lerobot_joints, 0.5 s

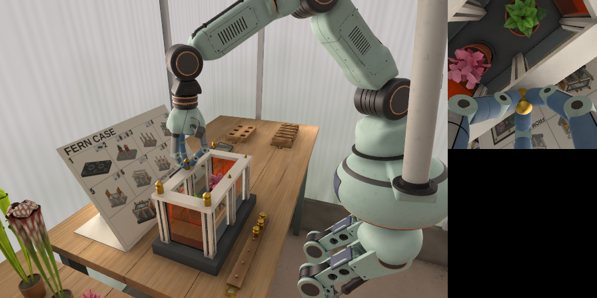R joints -40 31 82 -8 58 24, 431 368 193, 4 2 -100, 94 35 5, 8, tips 0 -11 144, 11 6 145, -11 7 145. Torso joints 250. Base. Camera 99 879 504, 37 -83 -42, -92 -40 -2
{"j1.pos": -40.5, "j2.pos": 31.5, "j3.pos": 81.5, "j4.pos": -7.8, "j5.pos": 57.8, "j6.pos": 23.7, "grip.pos": 5, "thumb_x.pos": 0.0, "thumb_y.pos": -10.5, "thumb_z.pos": 143.6, "index_x.pos": 10.6, "index_y.pos": 5.9, "index_z.pos": 144.9, "middle_x.pos": -10.6, "middle_y.pos": 7.1, "middle_z.pos": 144.8, "t1.pos": 250.0, "forward.pos": 0.0, "left.pos": 0.0, "turn_left.pos": 0.0}

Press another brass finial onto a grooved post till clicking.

{"j1.pos": -40.5, "j2.pos": 31.3, "j3.pos": 81.1, "j4.pos": -7.7, "j5.pos": 58.9, "j6.pos": 23.5, "grip.pos": 33, "thumb_x.pos": 0.0, "thumb_y.pos": 23.4, "thumb_z.pos": 115.8, "index_x.pos": -32.2, "index_y.pos": -17.5, "index_z.pos": 96.2, "middle_x.pos": 30.7, "middle_y.pos": -17.8, "middle_z.pos": 96.5, "t1.pos": 250.0, "forward.pos": 0.0, "left.pos": 0.0, "turn_left.pos": 0.0}
